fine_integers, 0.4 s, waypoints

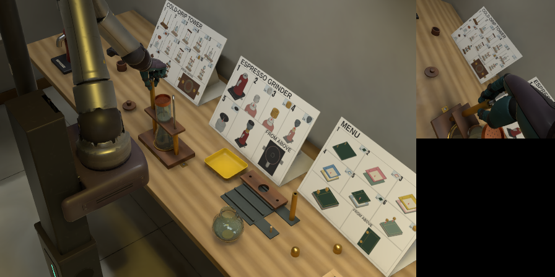R 416 358 251, 3 1 -100, 86 51 3, 9, tips 14 33 124, 24 55 126, 6 58 125, -11 43 56, -22 42 51. Base. Camera -359 -1049 1377, 44 61 -65, 81 -59 0
41604,35824,25126,15478,27046,380,852,1449,3297,12428,2365,5545,12557,597,5753,12530,-1058,4292,5619,-2192,4206,5078,0,0,0

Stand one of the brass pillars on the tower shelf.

41610,35846,24642,15492,27030,403,742,1443,3186,12426,2370,5650,12556,598,5847,12523,-990,4238,5601,-2093,4072,5183,-1,-31,-1
